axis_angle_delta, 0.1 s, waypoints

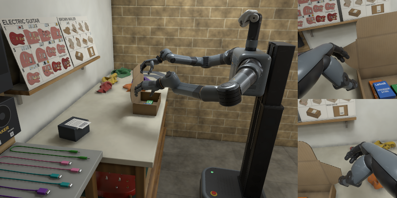R 732 -156 1050, 24 63 -74, 96 -26 9, 52, tips 17 12 124, 27 80 125, 6 81 125, -16 81 121. L 654 191 1007, 38 -43 -82, -92 -26 -29, 69, tips 17 -4 123, 27 -89 125, 6 -90 125, -16 -89 121. Base. Camera 364 1425 1465, 19 -91 -37, -98 -21 2

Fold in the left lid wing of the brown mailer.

right position: -0.3 -0.2 -0.6; rotation: 0.81 -0.50 -0.30 4.0; thumb: 0.0 0.0 0.0; index: 0.1 0.0 0.0; middle: 0.0 0.0 0.0; ring: 0.0 0.0 0.0
left position: 0.4 0.4 0.0; rotation: -0.92 -0.24 0.31 5.3; gripper: 6.9; thumb: 0.0 0.0 0.0; index: 0.0 0.0 0.0; middle: 0.0 0.0 0.0; ring: 0.0 0.0 0.0
base: 0.0 0.0 0.0
